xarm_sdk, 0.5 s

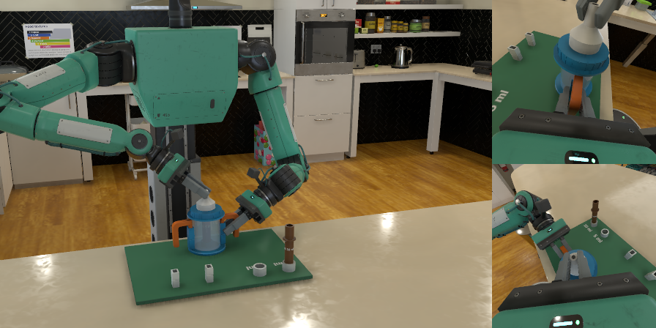R 502 -67 1050, 37 71 -59, 89 -46 0, 14. L 501 -10 940, 4 -84 -53, -100 -5 0, 18. Base. Camera 1792 -449 1515, -90 34 -28, 36 93 0
right.set_servo_cartesian([502.0, -67.4, 1050.3, 180.0, -53.6, 62.4])
right.set_gripper_position(110)
left.set_servo_cartesian([501.1, -10.1, 939.6, -179.8, -57.7, -87.2])
left.set_gripper_position(142)
base.move(0.0, 0.0, 0.0)

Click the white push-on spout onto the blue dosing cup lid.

right.set_servo_cartesian([501.4, -68.6, 1031.1, 180.0, -53.5, 62.3])
right.set_gripper_position(0)
left.set_servo_cartesian([501.0, -10.5, 939.7, -179.8, -57.7, -87.2])
left.set_gripper_position(0)
